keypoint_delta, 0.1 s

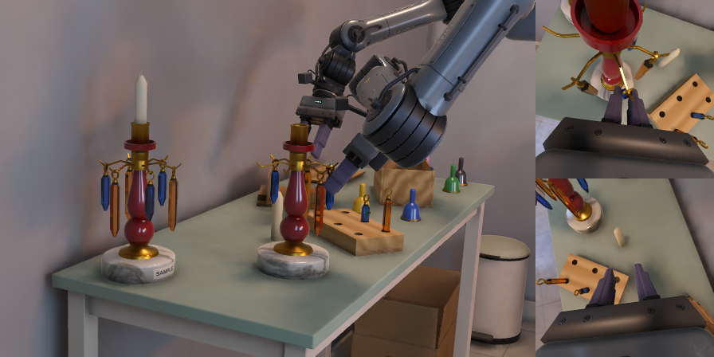R 101 342 1852, -31 83 -47, -84 0 54, 36. L 140 353 1570, -56 81 20, 34 0 94, 15. Base. Camera 518, 1 22 98, 100 -4 0

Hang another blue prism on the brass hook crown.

R500500500 L500500500508500520493500480 B500500500
